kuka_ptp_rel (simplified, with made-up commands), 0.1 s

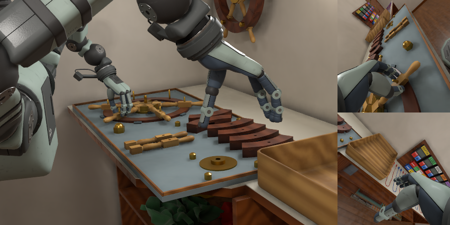R joints 170 65 45 95 83 -19 -68, 441 -410 241, 0 1 -100, 100 7 0, 81, tips 13 -10 103, 18 89 104, 3 90 105, -11 90 102. L joints 153 24 -73 122 -64 -32 -87, 288 421 40, 0 -1 -100, -71 70 0, 22, tips 12 -21 105, 20 -56 106, 5 -56 106, -8 -36 47. Torso joints 628. Base. Camera 267 -1052 438, 11 96 -27, 99 -14 -7

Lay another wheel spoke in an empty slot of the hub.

L: PTP_REL {A1 1.55, A2 -2.39, A3 -0.30, A4 0.38, A5 -0.60, A6 -1.74, A7 1.86}
L: GRIP(29.0)
L: SET_thumb({thumb_x -0.1, thumb_y -1.9, thumb_z 0.0})
